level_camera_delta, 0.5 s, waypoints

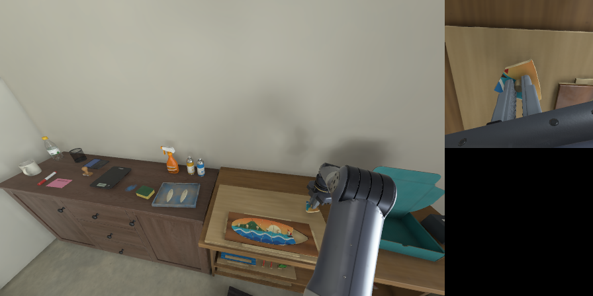R 466 651 498, -1 100 1, 16 1 -99, 11. Base. Camera 732, 0 52 85, 100 0 0

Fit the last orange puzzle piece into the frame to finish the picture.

R450500446500385500489 B500500500
